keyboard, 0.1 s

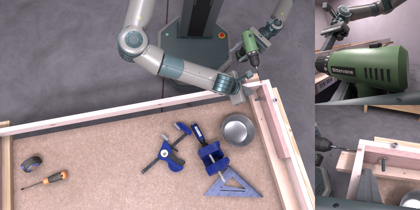R 389 988 340, 66 74 12, 18 -1 -98, 0. L 356 1017 534, -79 -2 -61, -61 1 79, 51. Camera 1050, -1 96 28, 100 1 0

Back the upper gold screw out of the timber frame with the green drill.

R> z5 L> d1 s1 q1 x10
